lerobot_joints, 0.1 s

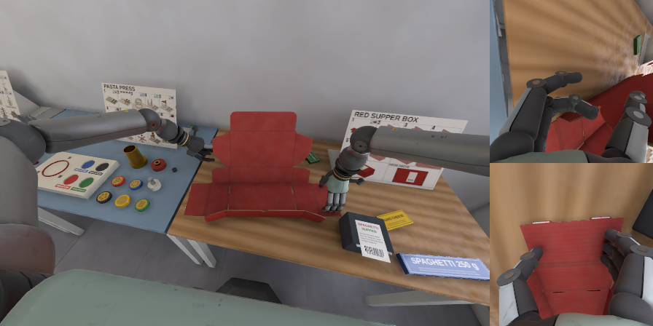R joints 100 43 -121 97 -65 4 -45, 530 -274 19, 0 0 -100, -99 -14 0, 97, tips 0 -56 145, 23 59 146, 0 59 146, -23 57 146. L joints 93 54 -112 86 -35 22 -139, 643 236 77, 27 -57 -77, -7 -82 57, 59, tips 0 99 130, 23 6 137, 0 22 97, -23 0 140. Torso joints 681. Base. Camera 128 14 626, 66 9 -74, 14 -99 0
{"right_j1.pos": 99.6, "right_j2.pos": 42.8, "right_j3.pos": -120.9, "right_j4.pos": 97.1, "right_j5.pos": -65.0, "right_j6.pos": 4.2, "right_j7.pos": -44.6, "right_grip.pos": 77, "right_thumb_x.pos": 0.0, "right_thumb_y.pos": -56.4, "right_thumb_z.pos": 144.9, "right_index_x.pos": 23.0, "right_index_y.pos": 58.7, "right_index_z.pos": 146.1, "right_middle_x.pos": 0.0, "right_middle_y.pos": 58.8, "right_middle_z.pos": 146.1, "right_ring_x.pos": -23.0, "right_ring_y.pos": 56.5, "right_ring_z.pos": 146.0, "left_j1.pos": 92.8, "left_j2.pos": 54.1, "left_j3.pos": -112.4, "left_j4.pos": 86.4, "left_j5.pos": -34.7, "left_j6.pos": 21.8, "left_j7.pos": -138.7, "left_grip.pos": 47, "left_thumb_x.pos": 0.0, "left_thumb_y.pos": 98.8, "left_thumb_z.pos": 130.2, "left_index_x.pos": 23.0, "left_index_y.pos": 5.8, "left_index_z.pos": 136.6, "left_middle_x.pos": 0.0, "left_middle_y.pos": 21.6, "left_middle_z.pos": 97.5, "left_ring_x.pos": -23.0, "left_ring_y.pos": 0.5, "left_ring_z.pos": 140.5, "t1.pos": 680.6, "forward.pos": 0.0, "left.pos": 0.0, "turn_left.pos": 0.0}

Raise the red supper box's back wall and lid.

{"right_j1.pos": 97.7, "right_j2.pos": 41.5, "right_j3.pos": -121.8, "right_j4.pos": 95.3, "right_j5.pos": -63.9, "right_j6.pos": 4.2, "right_j7.pos": -45.4, "right_grip.pos": 77, "right_thumb_x.pos": 0.0, "right_thumb_y.pos": -58.6, "right_thumb_z.pos": 145.8, "right_index_x.pos": 23.0, "right_index_y.pos": 56.9, "right_index_z.pos": 147.3, "right_middle_x.pos": 0.0, "right_middle_y.pos": 56.1, "right_middle_z.pos": 147.1, "right_ring_x.pos": -23.0, "right_ring_y.pos": 59.3, "right_ring_z.pos": 146.8, "left_j1.pos": 96.5, "left_j2.pos": 56.1, "left_j3.pos": -112.5, "left_j4.pos": 93.5, "left_j5.pos": -40.1, "left_j6.pos": 20.2, "left_j7.pos": -137.6, "left_grip.pos": 46, "left_thumb_x.pos": 0.0, "left_thumb_y.pos": 96.2, "left_thumb_z.pos": 132.2, "left_index_x.pos": 23.0, "left_index_y.pos": 5.8, "left_index_z.pos": 137.1, "left_middle_x.pos": 0.0, "left_middle_y.pos": 21.5, "left_middle_z.pos": 97.4, "left_ring_x.pos": -23.0, "left_ring_y.pos": 1.3, "left_ring_z.pos": 139.8, "t1.pos": 678.9, "forward.pos": 0.1, "left.pos": 0.0, "turn_left.pos": 0.0}
